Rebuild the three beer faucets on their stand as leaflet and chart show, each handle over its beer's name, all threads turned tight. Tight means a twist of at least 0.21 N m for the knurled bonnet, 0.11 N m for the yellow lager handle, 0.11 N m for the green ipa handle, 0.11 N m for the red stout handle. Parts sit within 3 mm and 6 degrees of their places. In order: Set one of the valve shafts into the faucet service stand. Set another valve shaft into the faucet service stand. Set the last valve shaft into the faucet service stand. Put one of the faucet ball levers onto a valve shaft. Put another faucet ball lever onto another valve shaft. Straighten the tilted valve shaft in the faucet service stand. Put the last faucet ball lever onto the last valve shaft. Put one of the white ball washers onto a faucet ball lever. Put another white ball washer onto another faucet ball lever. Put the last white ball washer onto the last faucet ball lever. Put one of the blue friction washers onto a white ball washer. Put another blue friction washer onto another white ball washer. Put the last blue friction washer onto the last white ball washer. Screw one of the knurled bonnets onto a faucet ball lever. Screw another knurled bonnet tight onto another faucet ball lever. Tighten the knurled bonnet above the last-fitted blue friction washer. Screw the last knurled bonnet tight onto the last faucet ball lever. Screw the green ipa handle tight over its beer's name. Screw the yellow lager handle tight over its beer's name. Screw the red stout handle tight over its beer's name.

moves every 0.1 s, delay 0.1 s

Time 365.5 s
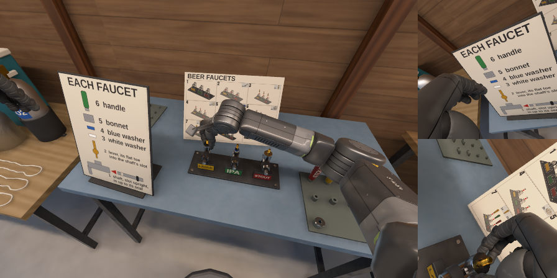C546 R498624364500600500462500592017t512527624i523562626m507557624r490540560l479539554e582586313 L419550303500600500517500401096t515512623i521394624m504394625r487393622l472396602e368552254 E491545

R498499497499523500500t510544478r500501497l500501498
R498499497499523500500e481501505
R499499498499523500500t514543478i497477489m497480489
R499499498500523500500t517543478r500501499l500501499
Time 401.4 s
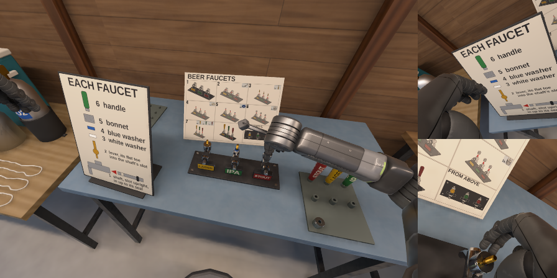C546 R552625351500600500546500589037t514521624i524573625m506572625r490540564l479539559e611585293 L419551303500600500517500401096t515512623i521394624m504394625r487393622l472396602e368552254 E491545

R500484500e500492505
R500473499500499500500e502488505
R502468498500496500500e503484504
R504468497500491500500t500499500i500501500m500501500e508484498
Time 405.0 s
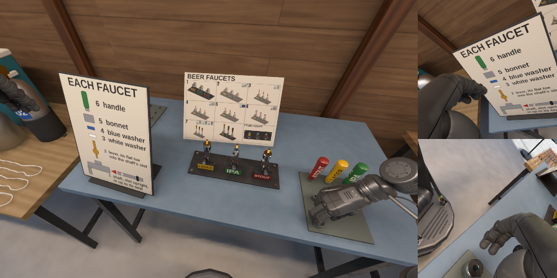C546 R587641301500600500401500490038t515520625i524573625m506574625r490540566l479539559e635547250 L419550303500600500517500401096t515512623i521394624m504394625r487393622l472396602e367552254 E491545

hold
hold
hold
hold
R499499501
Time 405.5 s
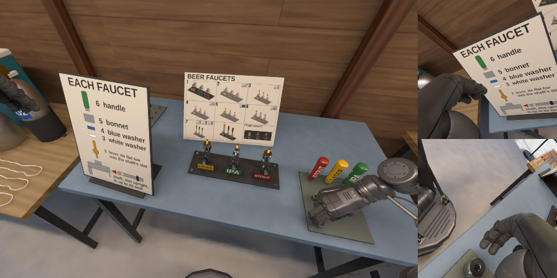C546 R587641301500600500401500489038t515520625i524573625m506574625r490540566l479539559e635548251 L419550303500600500517500401096t515512623i521394624m504394625r487393622l472396602e367552254 E491545

R499499502
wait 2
R499499500
hold
R499500500
R500504501
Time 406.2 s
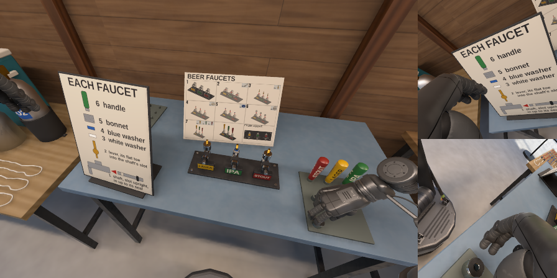C546 R587641302500600500401500489038t515520625i524573625m506574625r490540566l479539559e635548251 L419550303500600500517500401096t515512623i521394624m504394625r487393622l472396602e367552254 E491545

R500509502
R500512502
R500513501
R500512500
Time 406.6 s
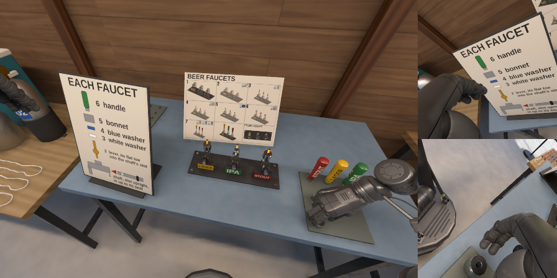C546 R587644302500600500401500489038t515520625i524573625m506574625r490540566l479539559e635549253 L419550303500600500517500401096t515512623i521394624m504394625r487393622l472396602e367552254 E491545

R499510500
R499505500
hold
hold
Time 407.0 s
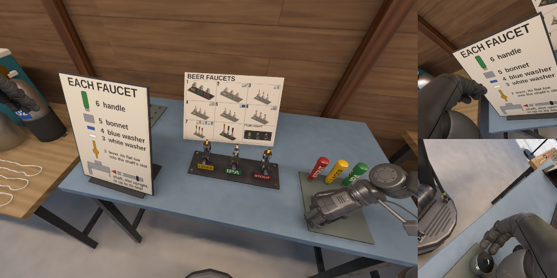C546 R587648302500600500401500489038t515520625i524573625m506574625r490540566l479539559e635551255 L419550303500600500517500401096t515512623i521394624m504394625r487393622l472396602e367552254 E491545

Rt500504500i500497500m500497500
Rt500510500i500491500m500492500
Rt500506499i500493500m500494500
Rt500507498i499497499m500497499r500500499
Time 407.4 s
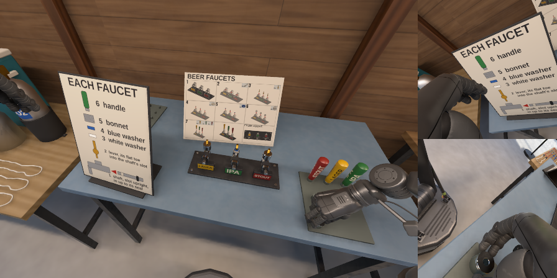C546 R587648302500600500401500489027t515526625i524568626m506568625r490540566l479539559e635551255 L419550303500600500517500401096t515512623i521394624m504394625r487393622l472396602e367552254 E491545

Rt501512497i499495499m500495498r500500497l500500498
Rt502518495i499492498m500492497l501500497
Rt501516496r500500497
Ri499492498r500500497l501501497
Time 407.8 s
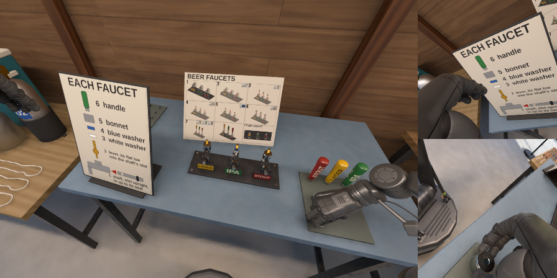C546 R587648302500600500401500489021t515530624i524566625m506567625r490540563l479539557e635551255 L419550303500600500517500401096t515512623i521394624m504394625r487393622l472396602e367552254 E491545

Rt501514496m500492498r500500497
Rr500500497l500500498
Rr500501497l500500498
hold
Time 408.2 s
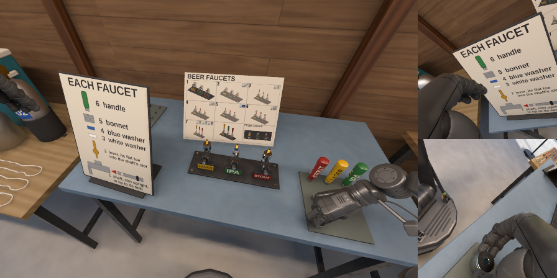C546 R587648302500600500401500489021t515530624i524566625m507567625r490540559l479540554e635551255 L419550303500600500517500401096t515512623i521394624m504394625r487393622l472396602e367552254 E491545

R499494501m499492497r500501498l500501498
R499486501
R494475505500499501500
R484466512500496503500r499501499l500501499
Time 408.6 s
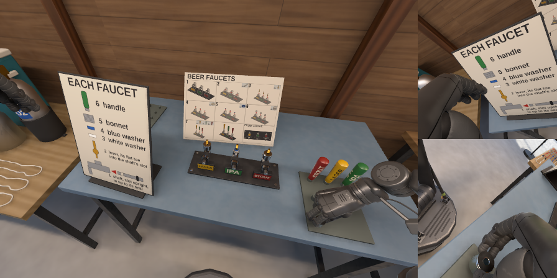C546 R587645302500600500401500489021t515530624i524566625m506567625r490541557l479541552e635550254 L419550303500600500517500401096t515512623i521394624m504394625r487393622l472396602e367552254 E491545

R473463521500494505500
R465466528501493506500
R460473532501492508500
R457477533501491509500
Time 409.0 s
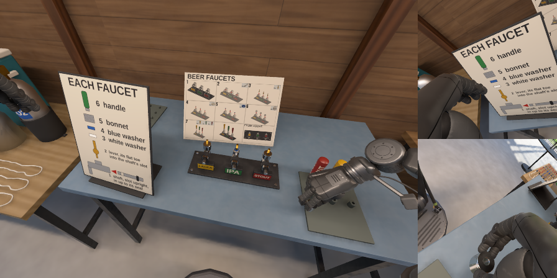C546 R576631311493600501402494481021t515530624i524566625m506567625r490542556l478542551e635552256 L419550303500600500517500401096t515512623i521394624m504394625r487393622l472396602e368552254 E491545

R455480533501490509500
R454481533502489509500
R454482533503489508500e480524545
R455481533503489507500e476520546
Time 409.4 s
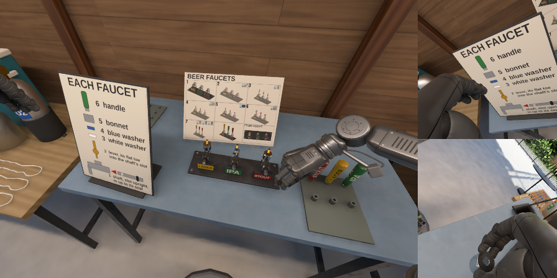C546 R558624324481598501407482467021t515530624i524566625m506567625r490542556l478542551e630564271 L419550303500600500517500401096t515512623i521394624m504394625r487393622l472396602e367552254 E491545

R455480533503488504500e471515549
R456479532503487502500e466514549
R457476534503487497500e460507551
R460473536503487493500e453499553
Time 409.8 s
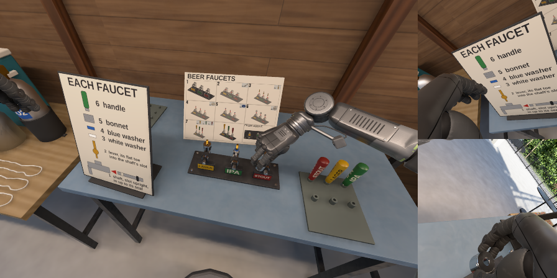C546 R540616337476597500416479451021t515530624i524566625m506567625r490542556l478542551e619571290 L419550303500600500517500401096t515512623i521394624m504394625r487393622l472396602e368552254 E491545

R464473538503488488500
R470477539502489485500
R478490534501491485500
R486507524500493489500t500514496r500501499
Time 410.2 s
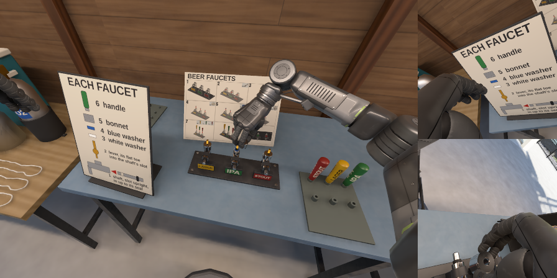C546 R527606352492600500423494437021t515530624i524566625m506567625r490542556l478542551e599568310 L419550303500600500517500401096t515512623i521394624m504394625r487393622l472396602e368552253 E491545

R494516512500496494500
R499511504501498498500
R502503500
hold
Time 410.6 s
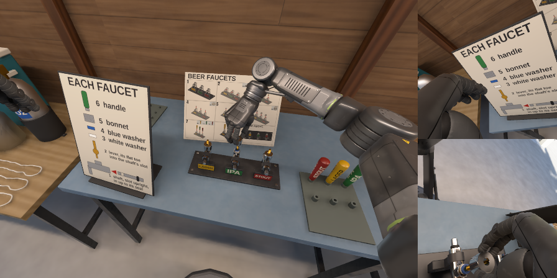C546 R525611357500600500426500433021t515530624i524565625m506567625r490543556l478542551e587567316 L419550303500600500517500401096t515512623i521394624m504394625r487393622l472396602e368552253 E491545

hold
hold
hold
R501499499
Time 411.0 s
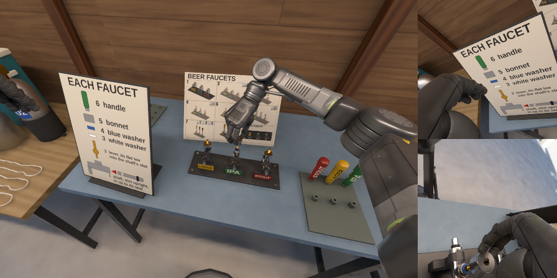C546 R525611357500600500426500433021t515530624i524565625m506567625r490543556l478542551e587567316 L419550303500600500517500401096t515512623i521394624m504394625r487393622l472396602e368552253 E491545

R502499498
hold
hold
hold
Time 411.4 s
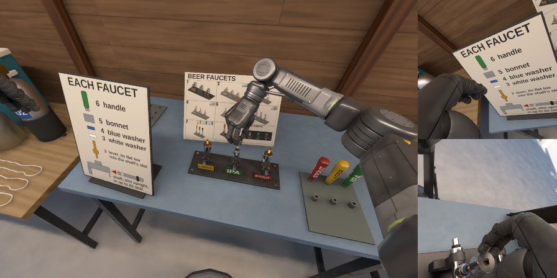C546 R525611357500600500426500433021t515530624i524565625m506567625r490543556l478542551e588567316 L419550303500600500517500401096t515512623i521394624m504394625r487393622l472396602e368552253 E491545

R501500499499500501500
R502501499497500502500
R502503499
R502504499
R501508499
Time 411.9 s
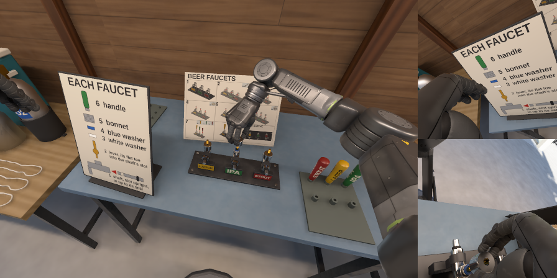C546 R525612357498600497426497433021t515530624i524565625m506567625r490543556l478542551e587568316 L419550303500600500517500401096t515512623i521394624m504394625r487393622l472396602e368552253 E491545

R501510499
R500512499
R500512499
R500513499e499502500
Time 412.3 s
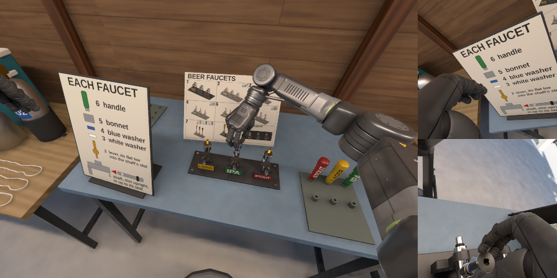C546 R525616357498600498426497433021t515530624i524565625m506567625r490543556l478542551e587570316 L419550303500600500517500401096t515512623i521394624m504394625r487393622l472396602e368552253 E491545

R501513499
R501512499
R501512499
hold
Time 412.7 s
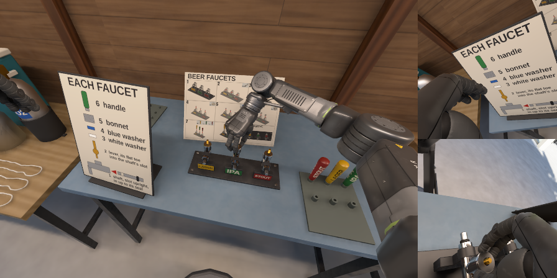C546 R525621357498600497426497433021t515530624i524565625m506567625r490543556l478542551e587572316 L419550303500600500517500401096t515512623i521394624m504394625r487393622l472396602e368552253 E491545

R500502499
hold
hold
R501500499500504500500t501520493i498489496m500489495
R500500499500511500500t502522492i498488496m500488495
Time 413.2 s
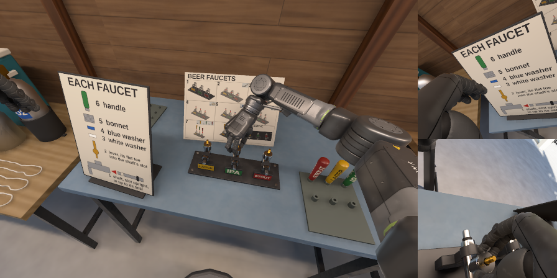C546 R525623357498600498426497433021t514530624i524565625m506566625r490543556l478542551e586572316 L419550303500600500517500401096t515512623i521394624m504394625r487393622l472396602e368552253 E491545

R500500498500529500500t502524492i498487496m500487495
R500500498500547500500t503526491i498486496m500486495
R501500498500557500500t503527490e548497470
R501501498500557501500t503525491i498488496m500488495
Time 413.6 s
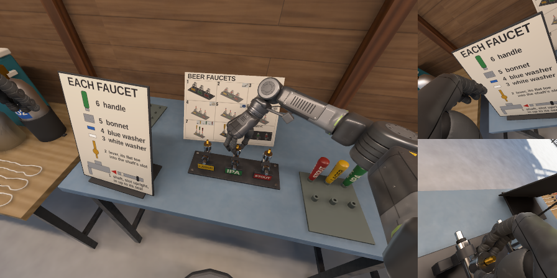C546 R525623357498600498407498463020t514530624i524564625m506566625r490543556l478542551e596574311 L419550303500600500517500401096t515512623i521394624m504394625r487393622l472396602e368552253 E491545

R500501499501553501500t503523492i498489496m500488495
R500501499501547500500t502521493m500489496
R500501499500543500500t502520494i498490497
R500501499500541501500t503520494m500490496
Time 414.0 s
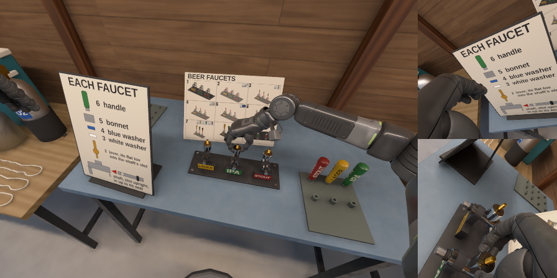C546 R525623357498600500406498533020t514530624i524564625m506566625r490543556l478542551e609570302 L419550303500600500517500401096t515512623i521394624m504394625r487393622l472396602e368552254 E491545

R500501498500541501500
R500502498500542500500
R500502499500546500500
R500501499501550500500t504518494
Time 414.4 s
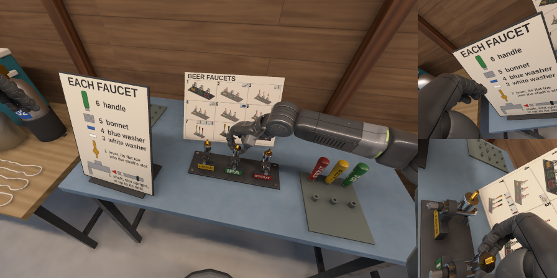C546 R525623356498600501438498578020t513530624i524565625m507567625r490543556l478542551e611571300 L419550303500600500517500401096t515512623i521394624m504394625r487393622l472396602e368552254 E491545

R500501499501555500500i499490497
R500502499500558499500t503517495i499491497m499490497
R500501499500545499500t501508498i499495499m500495499
R501501499500518499500t499500500i499500500m501500500
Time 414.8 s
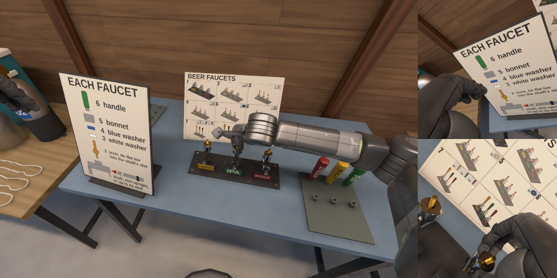C546 R524623356498600503505497600020t514530624i524565625m507567625r490543556l478542551e600577307 L419550303500600500517500401096t515512623i521394624m504394625r487393622l472396602e368552254 E491545

R502501499500487499500t500499500i499501500m500501500
R502501498499461499500t500499500i500502500m500501500e531486483
R503500498499447500500t500498500i500502500m500502500
R502499499499445500500t500498500i500502500e532478480
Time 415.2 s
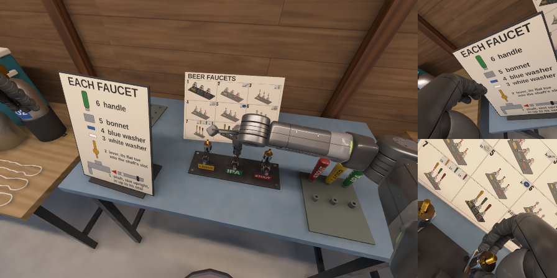C546 R525624356500600502499498600025t514528624i524567625m507569625r490543556l478542551e601577306 L419551303500600500517500401096t515512623i521394624m504394625r487393622l472396602e368552254 E491545

R502499499500449500500
R501497500500454501500m500501500
R501498501500457501500m500500499
R501498501500458500500
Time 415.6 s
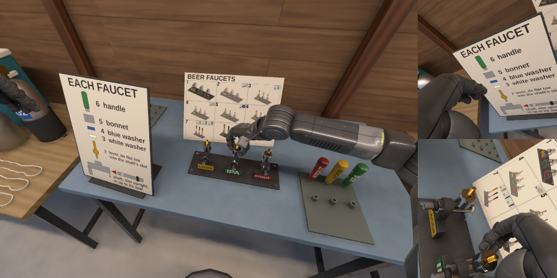C546 R525625356499600500435499576029t514527624i524569625m507571625r490543556l478542551e610571300 L419551303500600500517500401096t515512623i521394624m504394625r487393622l472396602e368552253 E491545

R501498501500458500500t500498500i500499500m500499500r500499502l500499501
R501497501500459500500t501498500l500500503
R500498501500456500500m500499500r500498506l500499503
R500499500500450500500r500499505
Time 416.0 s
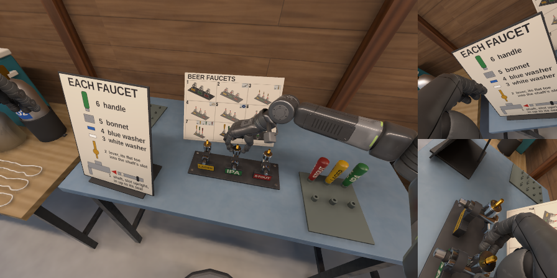C546 R525624357500600500404500529029t514525624i524569625m507570625r490542557l478541552e608570302 L419551303500600500517500401096t515512623i521394624m504394625r487393622l472396602e368552253 E491545

R500499500500444500500r500499504l500500502
R500498500500441500500i500501500r500500502l501500502
R500497500500447500500t501504500i500496500m499497500r500500504l501498505
R500498499m499496500
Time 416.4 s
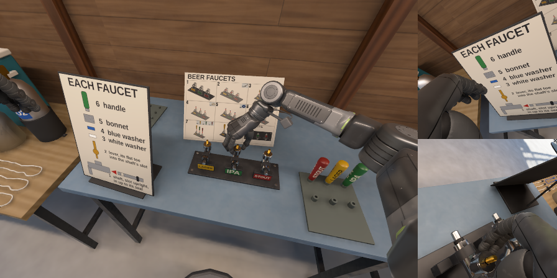C546 R525624357499600500409499458030t514525624i524569625m507570625r490540563l478541555e594573311 L419551303500600500517500401096t515512623i521394624m504394625r487393622l472396602e368552253 E491545

R501499498500500499500m500496500
R502500498501531499500t501510498i499495499m500497499e528498486
R502500498501550499500t502527491i498488496m500490496r500500497l501501498
R502500498500558500500t504536484i497483494m499485493
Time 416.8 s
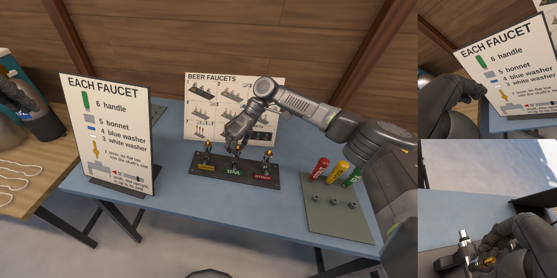C546 R525624357500600500414500449023t515527624i524565626m506566625r490540566l479539560e593573313 L419551303501600500517500401096t515512623i521394624m504394625r487393622l472396602e368552253 E491545

R501499498500557501500t504529488i498486495m499487494r500500497l501501497
R500499499501552501500t505526490i498485495m499486495r500500497
R499499499501546500500t505522492i498487496m500488496l500500498
R499500499501543500500t505519494i498489497m500490497r500500497l500500498
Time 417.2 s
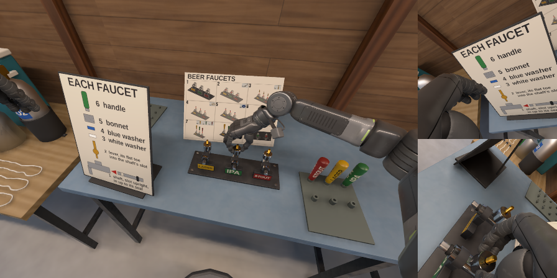C546 R525624357500600500402500522020t513531624i524565625m505566624r490540562l479540556e607571303 L419551303500600500517500401096t515512623i521394624m504394625r487393622l472396602e368552254 E491545

R500500498500542500500t504515496i498491498m500492498l500500498
R500500498500542500500t503512497i499492498m500494498r500501497l500501498
R499500498500543500500t502508498i499494498m500495498l500501498
R499500499500549500500t502505499i499495499m500496499r500501497l500501498
